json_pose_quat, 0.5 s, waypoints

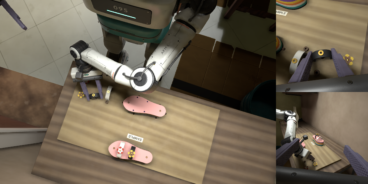R 327 -372 338, 52 84 -17, 84 -54 -10, 128. L 410 -80 44, 55 26 -79, 42 -91 -1, 52. Base. Camera 491 167 1072, -15 -5 -99, -29 96 -1
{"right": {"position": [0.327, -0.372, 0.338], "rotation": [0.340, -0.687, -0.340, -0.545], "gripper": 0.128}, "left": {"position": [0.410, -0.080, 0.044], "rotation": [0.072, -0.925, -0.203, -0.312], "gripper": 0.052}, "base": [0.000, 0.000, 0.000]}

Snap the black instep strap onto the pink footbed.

{"right": {"position": [0.327, -0.372, 0.337]}, "left": {"position": [0.410, -0.076, 0.067], "rotation": [0.062, -0.931, -0.190, -0.307], "gripper": 0.042}}
